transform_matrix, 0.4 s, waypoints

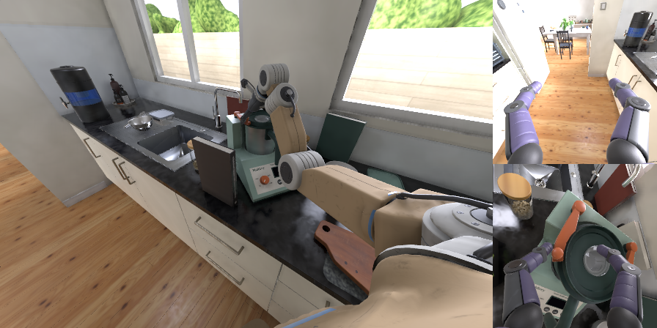R 656 -408 317, 70 -12 -71, 22 -90 37, 71, tips 0 -44 146, 0 44 147. L 526 500 380, 84 48 -26, 50 -87 0, 110, tips 0 63 146, 0 -63 147. Base. Head -31 37. Camera 92 -45 569, 68 -42 -61, -52 -85 0
right matrix: 0.684 0.220 0.695 0.656 0.412 -0.903 -0.120 -0.408 0.601 0.369 -0.709 0.317; gripper: 0.071; thumb: 0.000 -0.044 0.146; index: 0.000 0.044 0.147
left matrix: 0.224 0.497 0.838 0.526 0.131 -0.868 0.480 0.500 0.966 0.002 -0.259 0.380; gripper: 0.110; thumb: 0.000 0.063 0.146; index: 0.000 -0.063 0.147
base: 0.000 0.000 0.000
head: -0.549 0.649

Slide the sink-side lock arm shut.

right matrix: 0.686 0.219 0.694 0.649 0.412 -0.903 -0.122 -0.403 0.600 0.370 -0.709 0.350; thumb: 0.000 -0.045 0.146; index: 0.000 0.043 0.147
left thumb: 0.000 0.064 0.146
